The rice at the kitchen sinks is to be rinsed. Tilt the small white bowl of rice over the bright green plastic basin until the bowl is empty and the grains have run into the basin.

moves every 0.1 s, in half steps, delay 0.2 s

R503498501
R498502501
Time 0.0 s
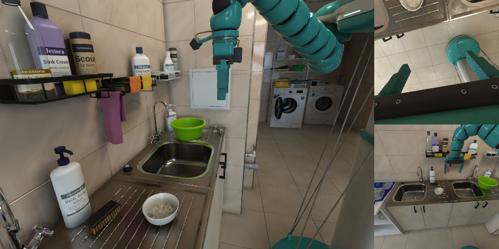C518 R524523376500600500527500596110e572465401

R488508502499500503485
R472518506497502510500
R455530506496502518474
R441538507495504525500
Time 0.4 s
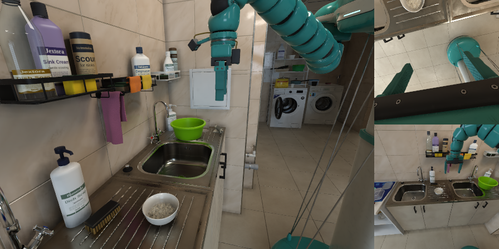C518 R522524376499600500527501596095e571465402

R430544513493504533478e514572497
R432552519492504535500
R433548521490504536485
R434550523492506537500
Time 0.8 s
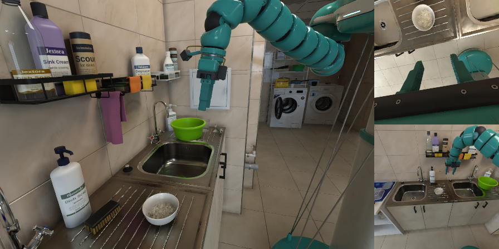C518 R508533378481598496528510595052e571476401

R436554522492506537500e517590517
R442552517492504537500e521582518
R452548514493504533500
R462538508495502525500
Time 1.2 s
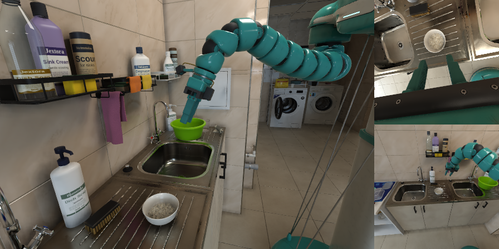C518 R494545383458590491528522593038e574495404

R477530502497502514500
R489516500
hold
R500498500
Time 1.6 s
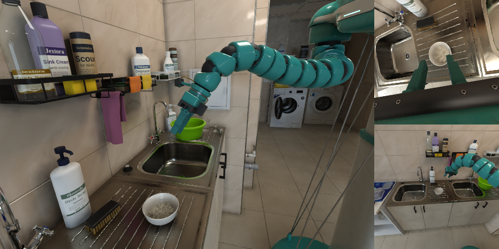C518 R487553384446584490527529592038e575506407

hold
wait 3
R504496500
R504494500
hold
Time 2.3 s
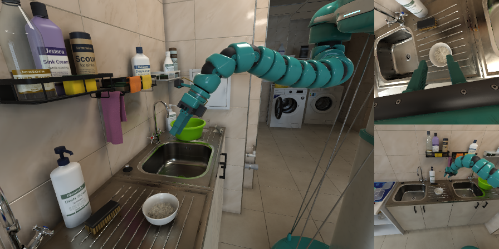C518 R487553384445583489526529592038e575506407

R503498501
hold
hold
hold
R502504499
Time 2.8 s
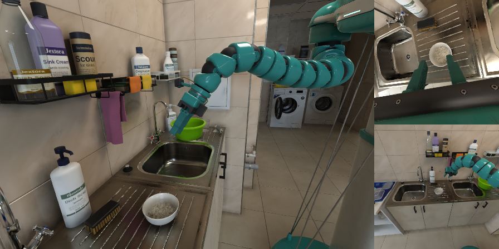C518 R487553384445583489526529592038e575506407

R503516501e500518500
R503528501e500532500
R503538501e500544500
R502546499e500550500
R502556499e501554502
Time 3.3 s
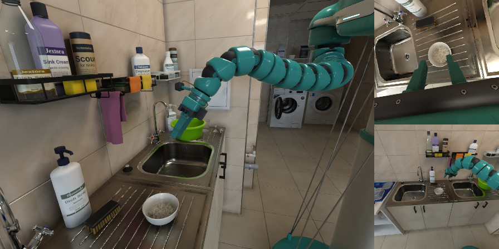C518 R487557384445583489526529592038e575510407

R502558499e501554502
R503552501e501550502
R503546501e501548502
R503544501e500548500
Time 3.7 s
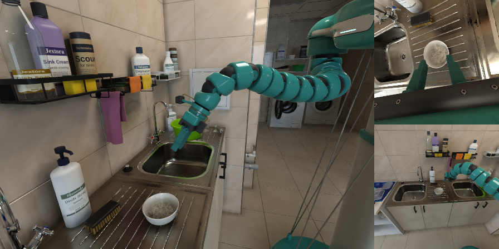C518 R487568384445583489526529592038e575521407

R503544501e500546500
R503546501e500546500
R502544499e500546500
R502546499e500548500
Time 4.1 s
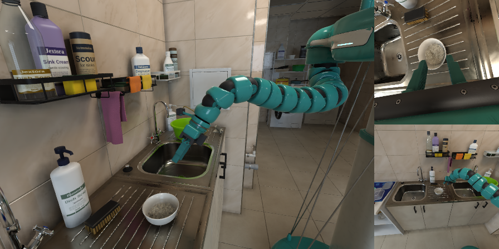C518 R487578384445583489526529592038e576531407

R502544499e500546500
R503544501e500546500
R503542501e501546502
R503538501e500544500
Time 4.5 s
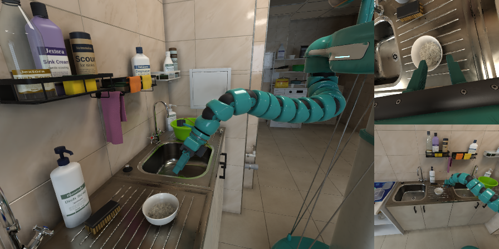C518 R487589384445583489526529592038e575541407

R502528499e500536500
R502516499
R502506499
hold
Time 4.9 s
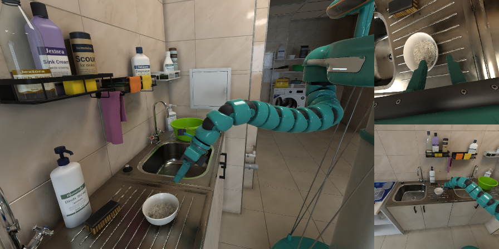C518 R487597384445583489526529592038e576550407

hold
hold
R496510500
R486522497
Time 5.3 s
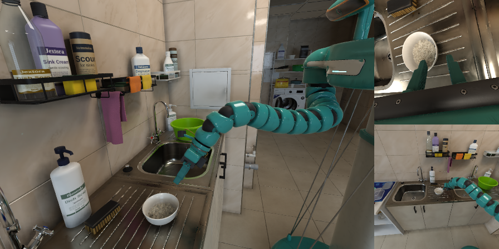C518 R487598384445583489526529592038e576551407

R473540497
R466554495
R466556495
R473548495
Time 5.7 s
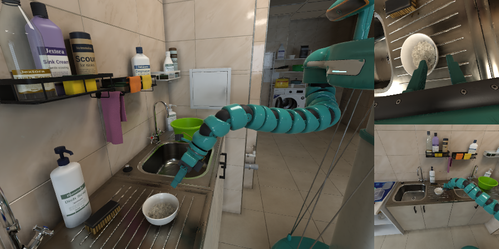C518 R484602384445583489527529592038e572551406

R479532495
R487520499
R496510500
R502504499
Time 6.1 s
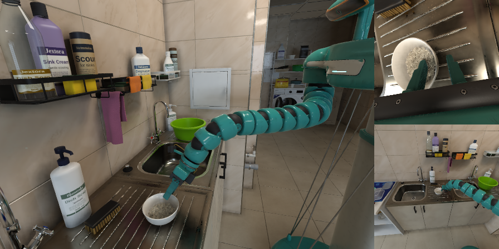C518 R477612383445583490527529592038e565553407

hold
hold
hold
hold
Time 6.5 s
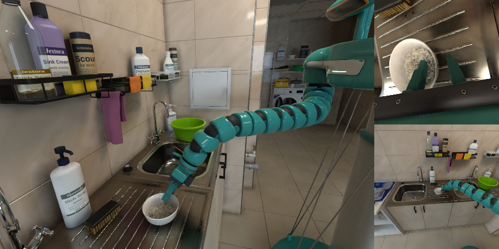C518 R476614382445583490526529592038e564553408

R502498499
R501500497
hold
hold
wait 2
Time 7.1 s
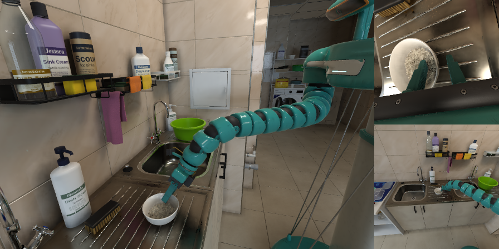C518 R476614382445583489526529592038e563553408

R503498501501500502462
hold
R503498501500500500500
hold
hold
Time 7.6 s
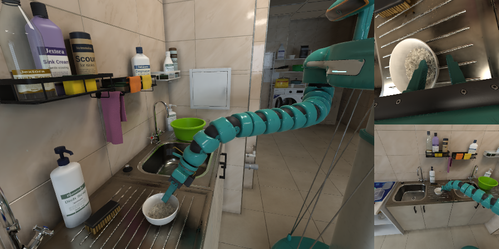C518 R476614382445583490526529592028e564554408

hold
R503494501
R503484501
R502464499
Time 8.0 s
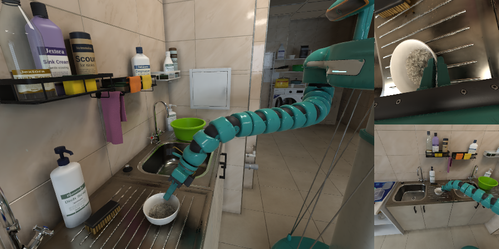C518 R476614382445583489526529592005e564553408

R499442498
R502440499
R504454499
R504474499
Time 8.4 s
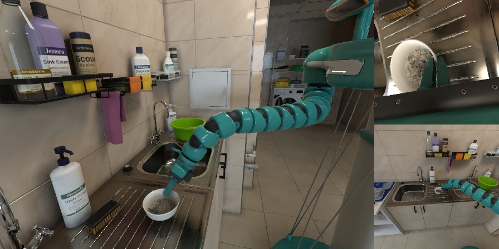C518 R476608382445583490526528592005e564550407

R500486500
hold
hold
hold
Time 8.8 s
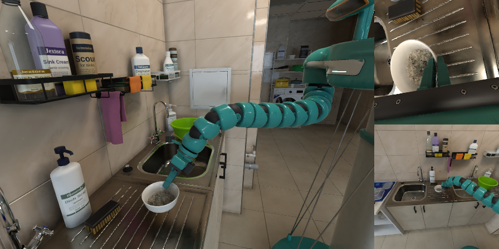C518 R476602382445583490526528592005e564547407

R505488507
R506480521e508490510
R509466541
R514456561498500501500
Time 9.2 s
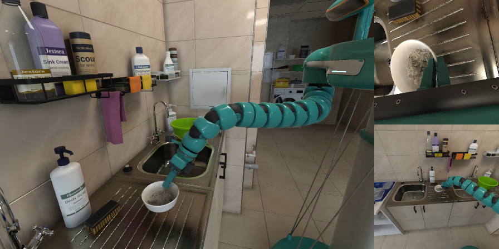C518 R476601383445583490526529592005e565547407

R517452581
R519454597
R519454604
R519458604e509504565
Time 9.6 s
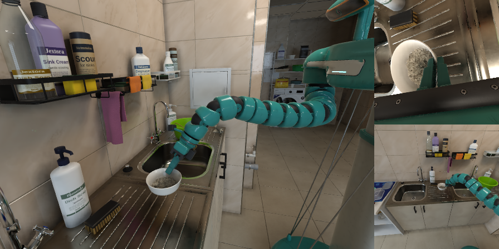C518 R479593394445583489525530592005e568545413

R520466593e503518571
R516474584e493530579
R514476582498502501500e482536596
R516476590e478536619
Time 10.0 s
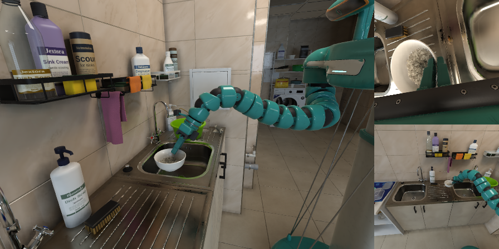C518 R483584415445583489526529592005e571547427

R520478599e480528631
R521478608e484516634
R520478610e486510633
R520482610499500498500e488510628
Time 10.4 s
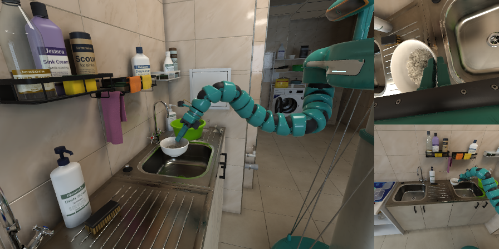C518 R486579434445583490526529592005e569553450

R519484608e492506616
R519484608e497502608
R516482607e505498599
R515484610
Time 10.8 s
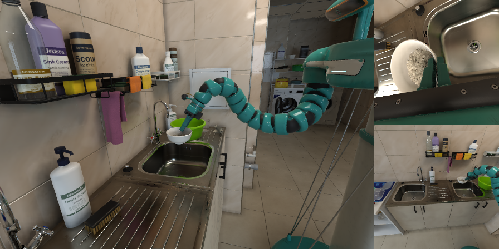C518 R490576456445583490526529592005e567555476

R516484611
R518486611e514494584
R518488611e513496581
R516490611
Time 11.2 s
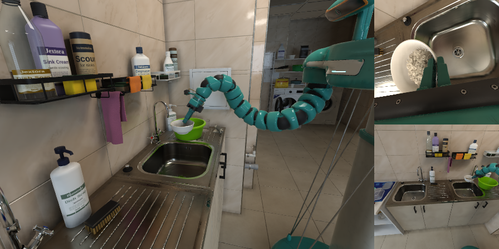C518 R493573477445583489526529592005e570554495

R513490608
R513490608503502501500
R513494610506502500500
R512494613514500497500e502480527
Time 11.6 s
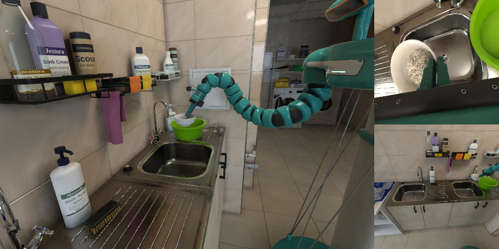C518 R497571504445583489526529592005e573552511

R510494614521500494500e492474507
R510494607530502493500e486478497
R510496601536502493500e479484489
R509496593540500492500e476488481
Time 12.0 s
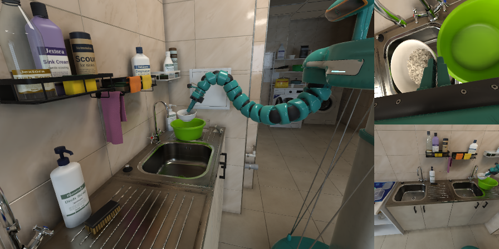C518 R499571528448585496526520594005e574548517

R508496580539500490500e475490473
R507496564539502490500e475496462
R504496552539502490500e478504459
R505496537539500490500e482516464
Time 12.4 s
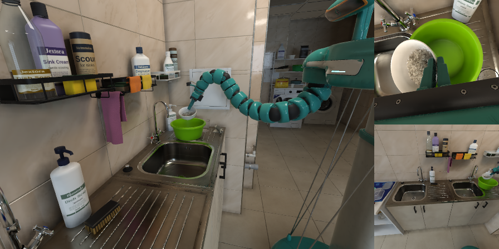C518 R501571549454587520527493596005e570546514

R505494524539500490500e486524463
R502494512539500490500e488528455
R501494502539500490500e488532451
R501492497539500490500
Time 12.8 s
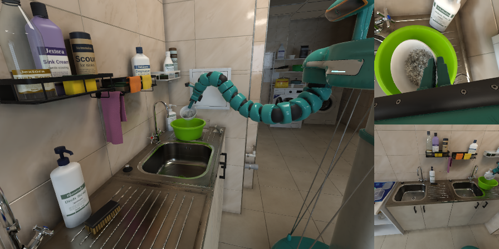C518 R501570558461581544525464590005e566548506

R500490496539500490500
R502490493537500491500
R500488489538500492500
R500486489537500491500
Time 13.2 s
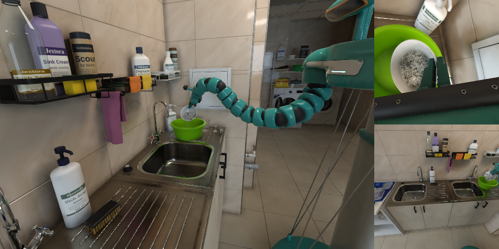C518 R501570559467569565521438576005e564556497

R498488490537500491500
R498488490535500491500
R500488489533500492500
R500486489533500492500
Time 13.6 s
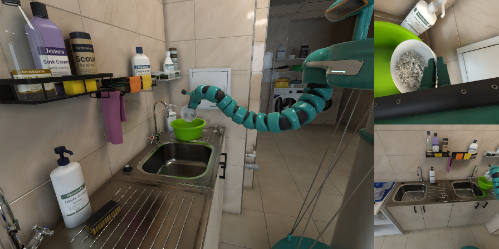C518 R501568558471551581516419556005e563565489

R500488489533500492500
R500490489533500490500
R500488489533500490500
R502488489531500493500
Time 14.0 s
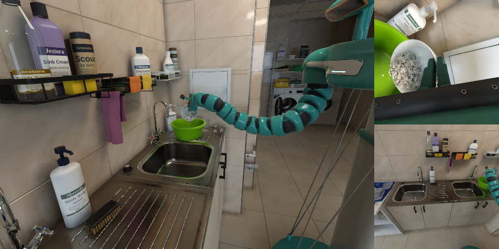C518 R501566556474531591510407535005e564573483

R500488489531500493500
R499488492533500492500
R501490491533500490500
R502492493531500491500
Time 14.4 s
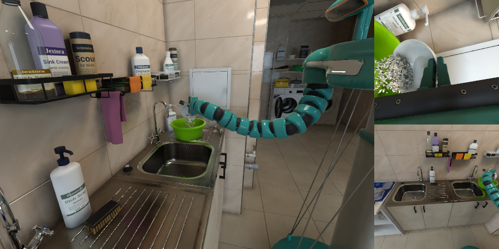C518 R500564555475511596504401512005e565580480

R500492494529500491500
R502494495521500494500
R503496497514500497500
R503496497508500499500
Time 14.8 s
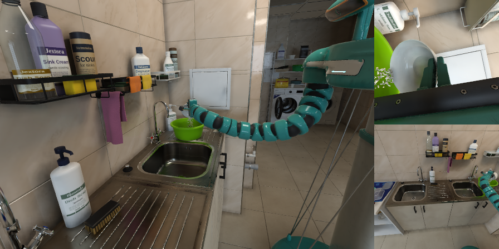C518 R500563554475491596497401490005e567587478

hold
R501496497502500499500
hold
hold
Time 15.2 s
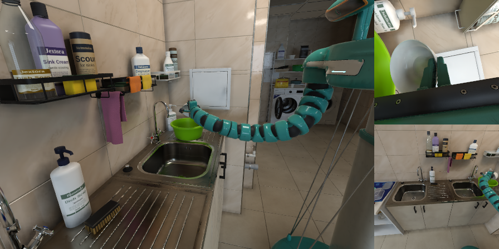C518 R500563554475485596496401484005e568589479

hold
hold
hold
R503496497
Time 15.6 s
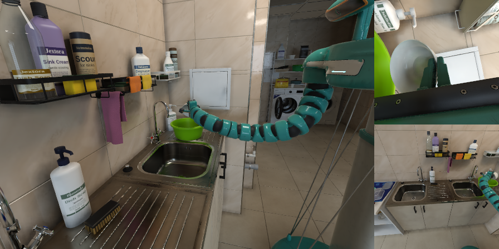C518 R500563554475485596495401484005e567589478

hold
hold
R503490486
R506486470500500500500
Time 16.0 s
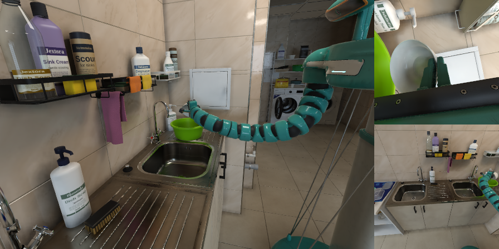C518 R500563554475485596495401484005e568589479

R508482442493500503500
R508480418483500506500
R502482403476500509500
R501488399467502510500
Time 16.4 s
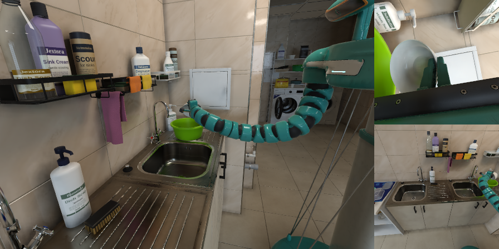C518 R501561548475488596495401487005e568588476

R496496393464502511500
R494500393464500511500
R492504392464500511500
R492506392464500511500
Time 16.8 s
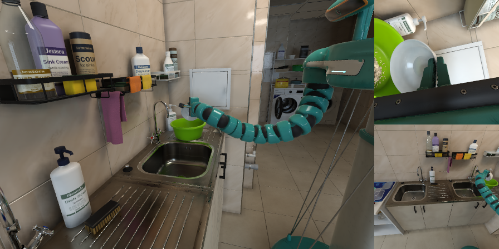C518 R501560527475508597502400509005e565581461

R489506391464500511500
R489510389463500509500
R487512390461500510500
R487516390462500512500
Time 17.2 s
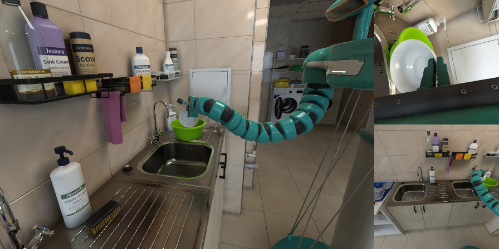C518 R498562505474532591510407535005e562571444

R486518392464500511500
R484516393464500511500e503440445
R486520392463500509500e515432449
R487518390461500510500e519428453
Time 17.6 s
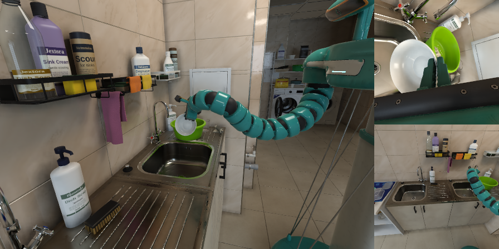C518 R495565482470553580517421559005e560561430

R486522392461500510500e519428454
R484522395462500512500e524424457
R487526392462498512500e522438466
R487524390462498512500
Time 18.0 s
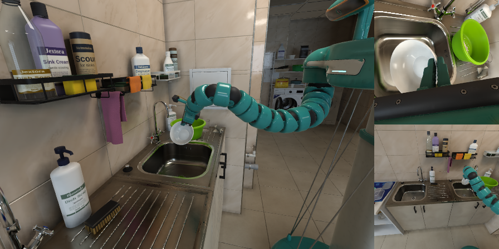C518 R491570460466570563522441577005e564546420

R485526390461498510500
R482530394461500510500
R482530394461500510500
R484532393461498510500
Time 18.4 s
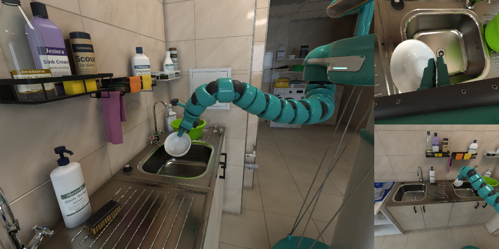C518 R487577438460581543526465590005e567538414

R482532394462498512500
R483534396460500513500
R483540397460500513500e502528495
R485542401462498512500
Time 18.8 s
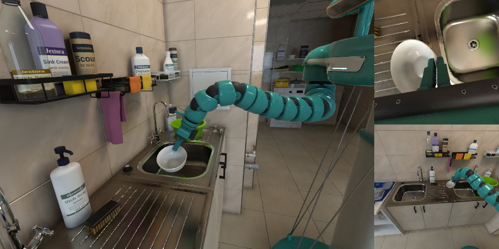C518 R483583419455586523527489596005e567536412

R483548404466498511500
R485552407469498509500
R489564425481500505500
R491566446491500503500
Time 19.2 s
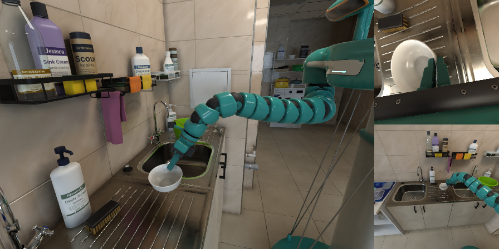C518 R479595395447585497527520594005e567541410

R496558467
R498544484
R500528494
R501518497
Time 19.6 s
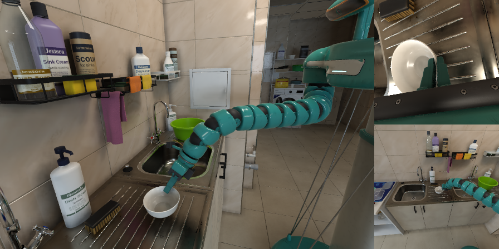C518 R477609383445583491527528592005e564549407

R502506499
hold
R501500502
hold
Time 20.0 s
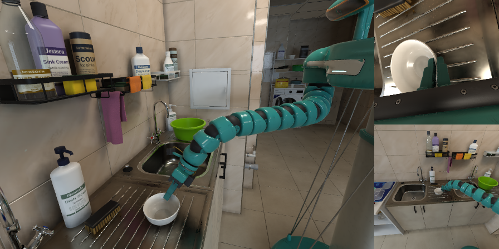C518 R476614382445583490526529592005e564552407

hold
R503500501500500500533
hold
hold
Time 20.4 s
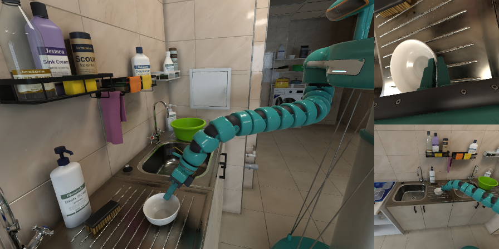C518 R476614382445583489526529592005e563552408

R503498501
hold
hold
R505492502
